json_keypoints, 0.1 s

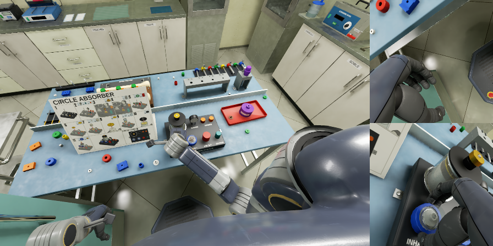R 421 -78 71, 0 0 -100, 95 -30 0, 49, tips 14 15 124, 25 78 125, 7 79 125, -10 42 56, -22 41 51. L 157 253 93, -47 0 -88, -88 0 47, 40, tips 15 -19 124, 21 -74 125, 4 -74 126, -12 -75 122, -27 -77 109. Base. Head -18 56. Camera 99 -21 738, 53 -17 -83, -31 -95 0
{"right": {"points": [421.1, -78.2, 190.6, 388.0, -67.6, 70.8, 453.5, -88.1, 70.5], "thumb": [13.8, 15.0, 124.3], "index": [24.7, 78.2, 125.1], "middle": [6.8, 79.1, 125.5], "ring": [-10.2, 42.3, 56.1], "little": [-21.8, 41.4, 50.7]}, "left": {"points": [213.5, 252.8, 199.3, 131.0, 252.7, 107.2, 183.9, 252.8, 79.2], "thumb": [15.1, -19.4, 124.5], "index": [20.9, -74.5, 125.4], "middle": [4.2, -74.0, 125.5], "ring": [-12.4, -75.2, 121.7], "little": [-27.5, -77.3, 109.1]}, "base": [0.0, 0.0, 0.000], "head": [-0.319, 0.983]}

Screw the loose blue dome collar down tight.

{"right": {"points": [421.0, -78.3, 191.1, 396.3, -67.9, 71.1, 446.1, -88.5, 71.2], "thumb": [18.1, 24.0, 123.3], "index": [23.5, 73.4, 125.3], "middle": [6.3, 73.3, 124.4], "ring": [-10.4, 42.4, 56.0], "little": [-21.0, 40.6, 51.4]}, "left": {"points": [213.3, 252.6, 199.3, 130.5, 252.5, 107.4, 183.7, 252.6, 79.2], "thumb": [15.3, -18.8, 124.6], "index": [20.9, -73.9, 125.9], "middle": [4.1, -74.0, 125.6], "ring": [-12.4, -75.1, 121.7], "little": [-27.4, -77.2, 109.1]}, "base": [-0.1, 0.0, 0.000]}
